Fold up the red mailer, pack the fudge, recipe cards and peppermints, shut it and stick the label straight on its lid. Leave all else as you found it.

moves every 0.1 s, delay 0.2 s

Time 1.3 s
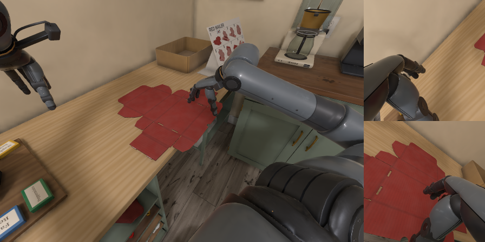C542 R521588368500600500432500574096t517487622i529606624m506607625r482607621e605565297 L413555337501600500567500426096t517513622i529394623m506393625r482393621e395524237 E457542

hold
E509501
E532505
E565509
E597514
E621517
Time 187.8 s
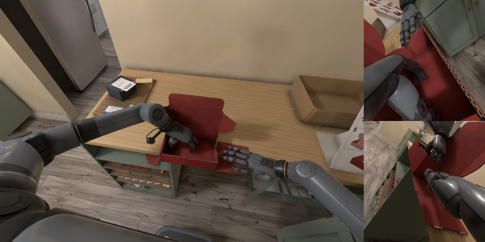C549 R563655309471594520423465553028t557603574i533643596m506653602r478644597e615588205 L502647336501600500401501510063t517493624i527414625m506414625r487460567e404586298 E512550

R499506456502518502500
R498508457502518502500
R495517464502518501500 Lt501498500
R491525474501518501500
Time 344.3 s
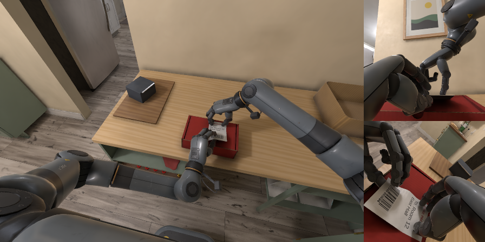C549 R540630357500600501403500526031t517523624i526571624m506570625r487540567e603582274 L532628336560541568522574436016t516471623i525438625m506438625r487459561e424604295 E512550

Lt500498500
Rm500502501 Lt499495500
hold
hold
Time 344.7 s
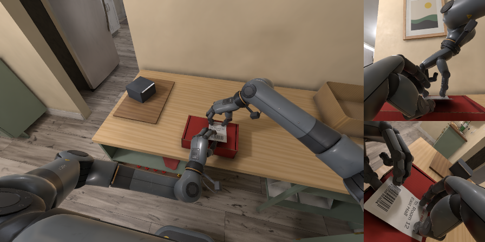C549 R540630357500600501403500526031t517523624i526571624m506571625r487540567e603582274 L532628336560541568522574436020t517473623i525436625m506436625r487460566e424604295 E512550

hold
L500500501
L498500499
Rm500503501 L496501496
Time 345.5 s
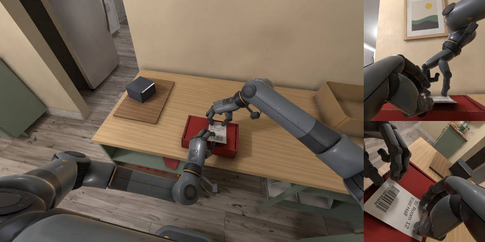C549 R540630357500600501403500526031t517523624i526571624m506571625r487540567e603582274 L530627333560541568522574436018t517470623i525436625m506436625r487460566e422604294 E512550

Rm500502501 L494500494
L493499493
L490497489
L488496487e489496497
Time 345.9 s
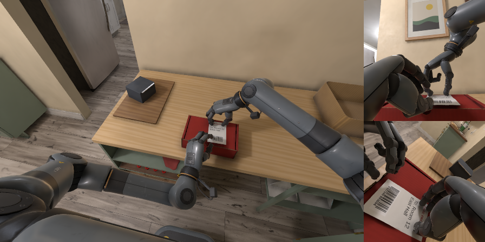C549 R540630357500600501403500526031t517523624i526571624m506571625r487540567e603582274 L527627329560541568522574436018t517470623i525436625m506436625r487460566e419603293 E512550

L492498492
hold
Rt499499500 L500501501
hold
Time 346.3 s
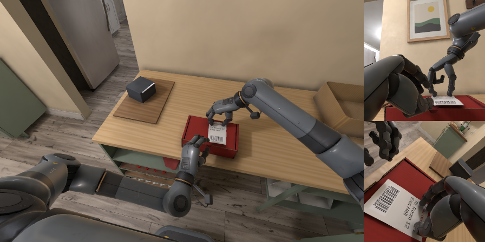C549 R540630357500600501403500526031t517523624i526571624m506571625r487540567e603582274 L524626326560541568522574436018t517470623i525436625m506436625r487460566e416602292 E512550

L498499502500500501500t500503500i500497500m500496500
R501508500499501500500 L484493504502501508500t500507500i501494500m500493500
R501507500499502500500 L469486506504502515500
R501507500499502500500 L461486509504503517500e460460504
R502507500499503500500 L459489512503503516500e461454502
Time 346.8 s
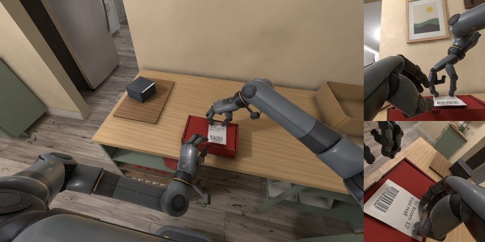C549 R540630357500600501404500527032t516523623i526571624m506571625r487540567e603582273 L516623327556546569512578438028t516476623i526431625m506431625r487460566e408596292 E512550

R502506500499503500500 L458493515503503515500e464452497
L457497518502504514500
R502506500500501500500t501500500 L456500519502504513500
L456500520502503513500
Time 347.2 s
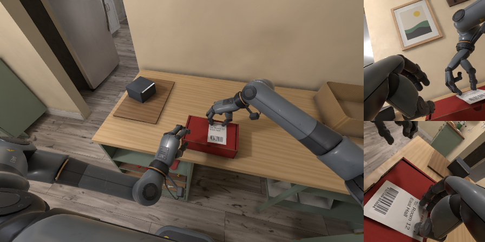C549 R540630357500600500405500530032t515522623i526571624m506571625r487540567e603582273 L499619332549554569493581442031t516477623i526430625m506429625r487460566e392575291 E512550

R502506500499501499500t502500500m500501501 L456500520502503513500
L459500518502504512500
Rt502500501 L475501512501502508500
L492501505
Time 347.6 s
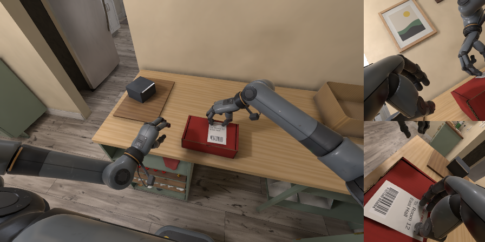C549 R540630356500600501405500531032t516522623i526571624m506571625r487540567e604582272 L479619340541560568473580445031t516477623i526430625m506429625r487460566e383555284 E512550

Rt502500501
hold
hold
Rm500500501
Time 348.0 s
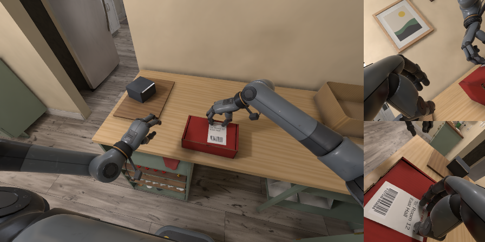C549 R540630357500600501405500531031t517523624i526571624m506571625r487540567e604582272 L475619342539562568469579446031t516477623i526430625m506429625r487460566e382553283 E512550

hold
L502501501
hold
Rt502500499 L501500501
hold
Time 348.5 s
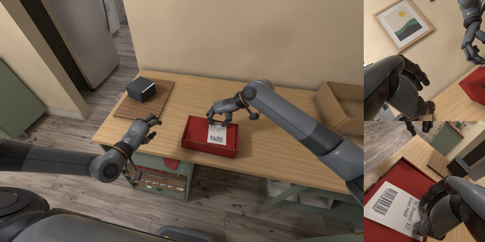C549 R540630357500600501405500531031t517523624i526571624m506571625r487540567e604582272 L476620342539562568469579446031t516477623i526430625m506429625r487460566e382554283 E512550

hold
R502500497499500500500m500501500
R503494493499498500500t499500500m500501500
R503495487499497500500
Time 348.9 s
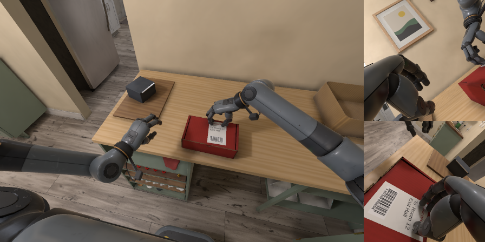C549 R540630356500600501405499531031t519523623i526571624m506571625r487540567e604582272 L476620342539562568469579446031t516477623i526430625m506429625r487460566e382554283 E512550

R503500483500496499500m500499499
R502506488500497499500t499500500m500499500
R500508495
R499507499
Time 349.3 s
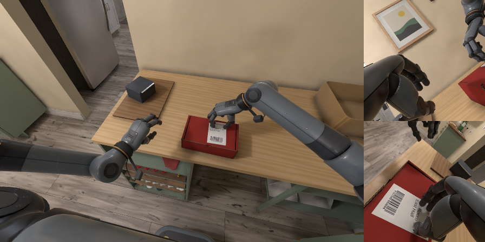C549 R541630350500600501403500526031t518523623i526571624m506571624r487540567e607582268 L475619342539562568469578446031t516477623i526430625m506429625r487460566e382554282 E512550

R500503499
R498498497t500504500i500498500m500499500r500500499
R495493495t500508499i500496499m500497499r500500497
R490494492t500500501i500500501m500501500r500500501
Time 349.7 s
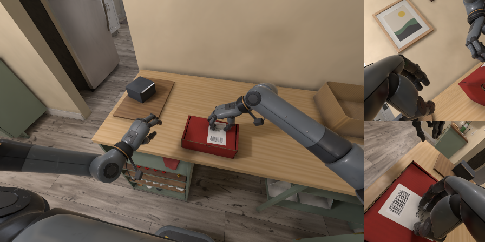C549 R541630349500600500403500526030t517523623i526571624m506570624r487540567e607583268 L475620342539562568469578446031t516477623i526430625m506429625r487460566e382554282 E512550

R487500489i500501500r500500501
R491507492
R497509497t500498500
R499506499
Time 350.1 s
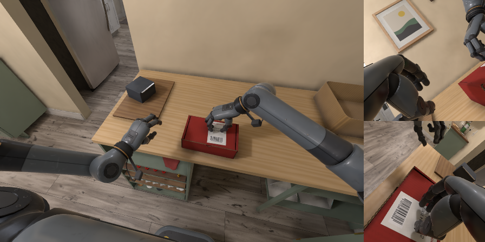C549 R536630346500600500403500526030t517524624i526570624m506571624r487540567e607583267 L476620342539562568469579446031t516477623i526430625m506429625r487460566e382554283 E512550

R500504499
R502498496
R504493493
R507494489
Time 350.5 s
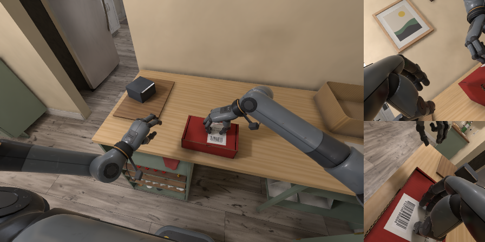C549 R536631345501600500403501526031t517523624i526570624m506571624r487540567e608584266 L475620342539562568469578446031t516477623i526430625m506429625r487460566e382554282 E512550

R508501485
R505507489
R501509495
R500506499
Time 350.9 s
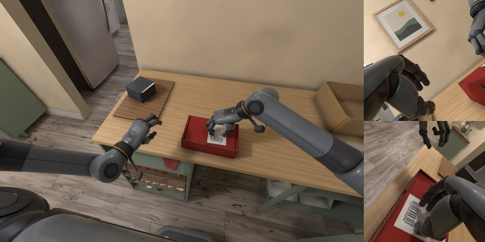C549 R539630340500600500403500526031t517523624i526570624m506571624r487540567e611583261 L475620342539562568469578446031t516477623i526430625m506429625r487460566e382554283 E512550

R500503499
R498498498
R494492496
R491494494
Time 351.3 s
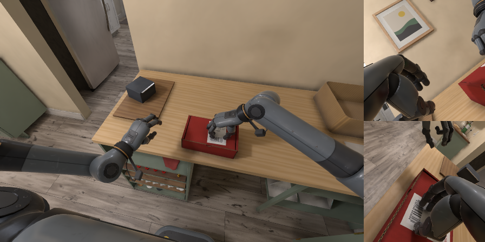C549 R539631339500600500403500526031t517523624i526570624m506571624r487540567e611584261 L475620342539562568469578446031t516477623i526430625m506429625r487460566e382554282 E512550

R489501492
R492507493
R497509496
R500506499
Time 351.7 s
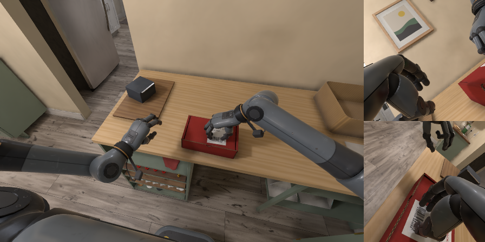C549 R535630336500600500403500526031t517523624i526570624m506571624r487540567e611584261 L476620342539562568469578446031t516477623i526430625m506429625r487460566e382554283 E512550

hold
hold
R501489500 Lt500503500i500497500m500497500
R503475500t500497500i500503500m500503500 Lt500508500i501491500m500491500
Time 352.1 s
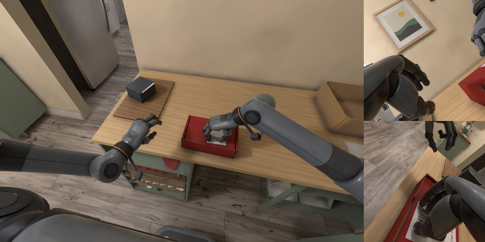C549 R535631336500600500403500526031t517523624i526570624m506571624r487540567e611585261 L475620342539562568469579446031t516477623i526430625m506429625r487460566e382554283 E512550

R514472500501504502500t500491500i501509500m500509500 Lt500514500i501486500m500486500
R527478499502507504500t500486500i501514500m500514500 Lt500517500i502483500m500483500
R538484499502510505500t500483500i502517500m500517500e520486473 Lt500514500i501487500m500487500
R543488499502511505500t500486500i501513500m500513500
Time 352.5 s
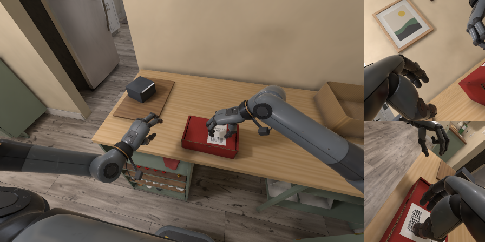C549 R541621336498600502405497531046t517516624i526578624m506579624r487540567e615580256 L476620342539562568469578446056t516489623i527416625m506416625r487460566e382554282 E512550

R545489499502512505500
R544489499502512505500
R544489499503511505500
R544490499503511505500
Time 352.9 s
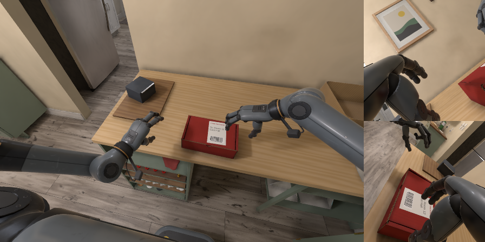C549 R560616335490599506413488547072t517502624i528591624m506591624r487540567e623574242 L475620342539562568469578446072t516498623i528409625m506409625r487460566e382554282 E512550

R544490499502512505500
R541490499502511504500
R525494499501507502500
R508498500500502501500
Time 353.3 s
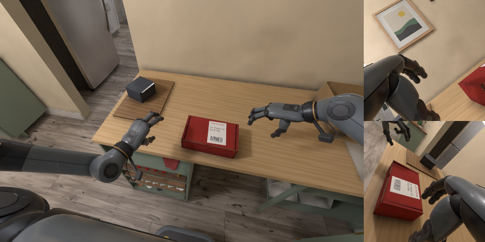C549 R580611335484598513424479562073t517502624i528591624m506591624r487540567e626569230 L475620342539562568469578446072t516498623i528409625m506409625r487460566e382554282 E512550

hold
hold
hold
hold
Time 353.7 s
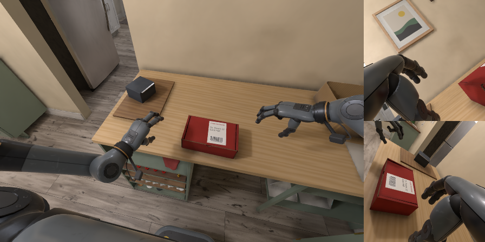C549 R581610335484598513425479563073t517502624i528591624m506591624r487540567e626568228 L475620342539562568469578446072t516498623i528409625m506409625r487460566e382554282 E512550

L500499499
L499499499
hold
hold
hold
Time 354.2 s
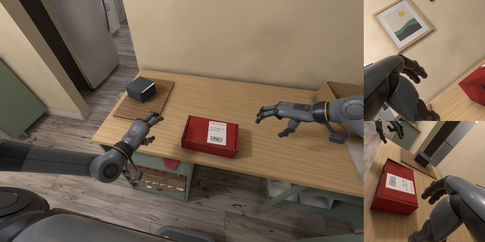C549 R581610335484598513425479562073t517502624i528591624m506591624r487540567e626568229 L475619342539562568469578446072t516498623i528409625m506409625r487460566e382553282 E512550

hold
hold
hold
hold
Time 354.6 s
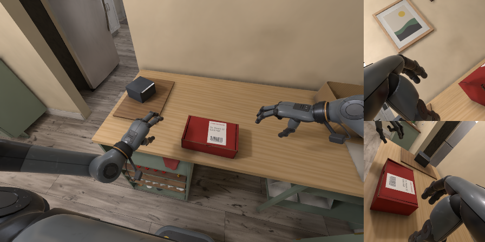C549 R581610335484598513425479562073t517502624i528591624m506591624r487540567e626568229 L475619342539562568469578446072t516498623i528409625m506409625r487460566e382553282 E512550

hold
hold
hold
hold
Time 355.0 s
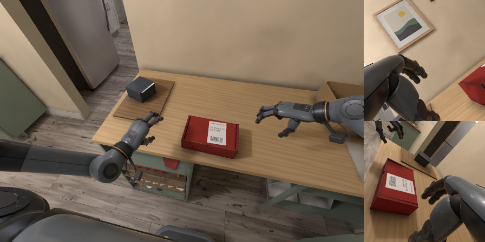C549 R581610335484598513425479562073t517502624i528591624m506591624r487540567e626568229 L475619342539562568469578446072t516498623i528409625m506409625r487460566e382553282 E512550

done
